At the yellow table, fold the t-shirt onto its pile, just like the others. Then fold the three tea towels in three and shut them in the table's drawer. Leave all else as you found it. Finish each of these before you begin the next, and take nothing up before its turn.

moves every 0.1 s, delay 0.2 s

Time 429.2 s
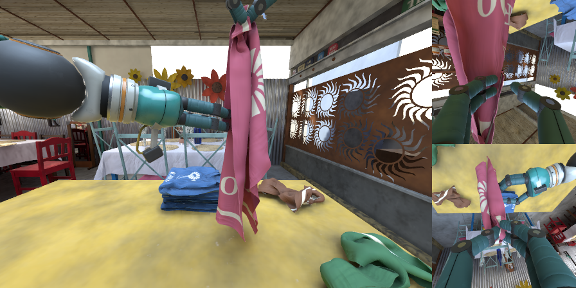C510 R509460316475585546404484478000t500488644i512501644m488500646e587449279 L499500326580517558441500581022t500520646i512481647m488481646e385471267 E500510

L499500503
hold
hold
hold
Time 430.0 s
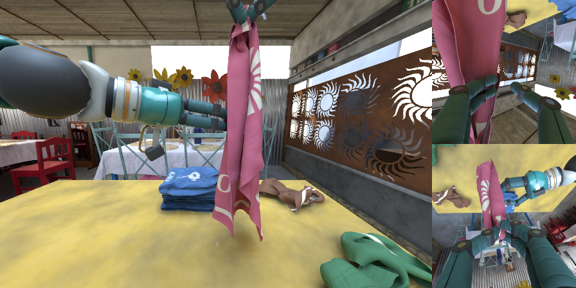C510 R509460316475585546404484478000t500488644i512501644m488500646e587449279 L499500327580517558441501581022t500520646i512481647m488481646e385471267 E500510

hold
hold
hold
hold
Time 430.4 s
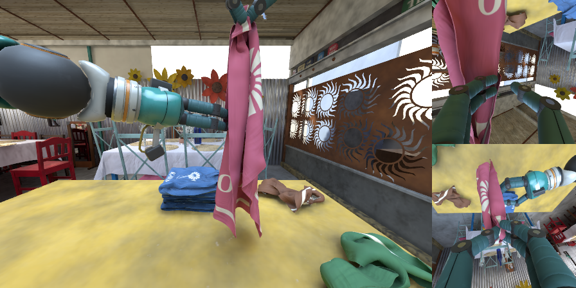C510 R509460316475585546404484478000t500488644i512501644m488500646e587449279 L499500327580517558441500581022t500520646i512481647m488481646e385471267 E500510

hold
hold
hold
hold
hold
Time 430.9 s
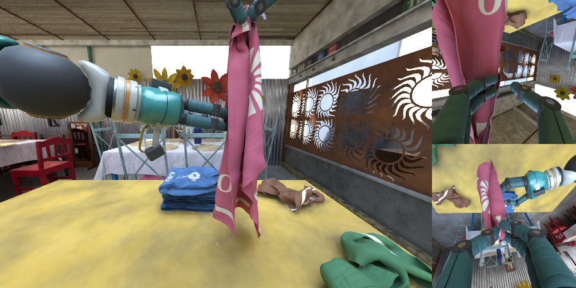C510 R509460316475585546404484478000t500488644i512501644m488500646e587449279 L499500327580517558441500581022t500520646i512481647m488481646e385471267 E500510

hold
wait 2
L501500501
L501500502
L502500502
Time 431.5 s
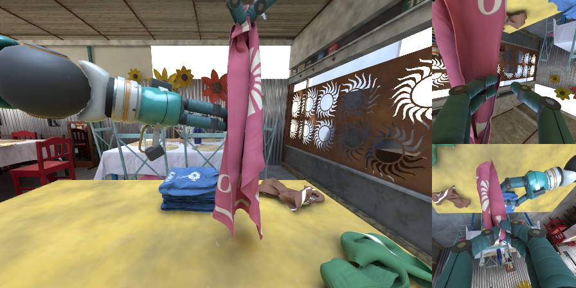C510 R509460316475585546404484478000t500488644i512501644m488500646e587449279 L499500327579517558441500581022t500520646i512481647m488481646e385471267 E500510

L503500503
L503500503
L502500503
L502500502
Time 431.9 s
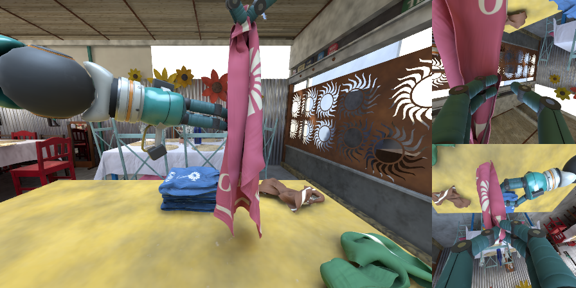C510 R509460316475585546404484478000t500488644i512501644m488500646e587449279 L500500329580517558441500581022t500520646i512481647m488481646e386471268 E500510

L501500502
hold
L500500500
hold
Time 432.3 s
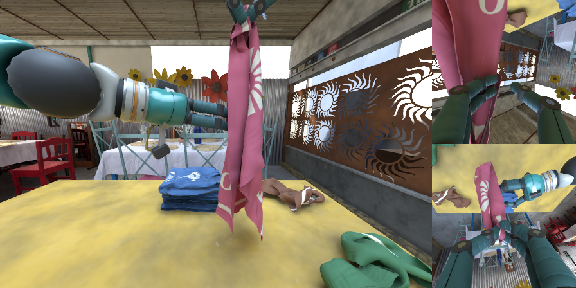C510 R509460316475585546404484478000t500488644i512501644m488500646e587449279 L501500330579517558441500581022t500520646i512481647m488481646e387471269 E500510

hold
hold
hold
hold
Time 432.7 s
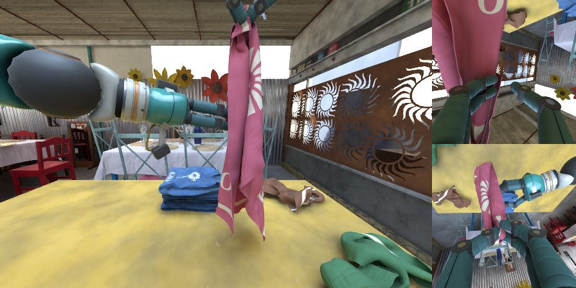C510 R509460316475585546404484478000t500488644i512501644m488500646e587449279 L501500329580517558441501581022t500520646i512481647m488481646e387471269 E500510

hold
hold
hold
hold
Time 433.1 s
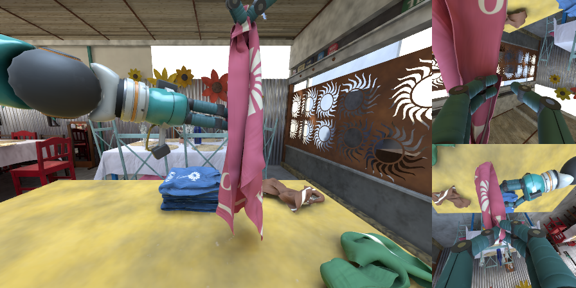C510 R509460316475585546404484478000t500488644i512501644m488500646e587449279 L501500329580517558441501581022t500520646i512481647m488481646e387471269 E500510

hold
L501500500t500495500i500505500m500505500
L502500500
L502500500t500495500i500505500m500505500
Lt500495500i500505500m500505500
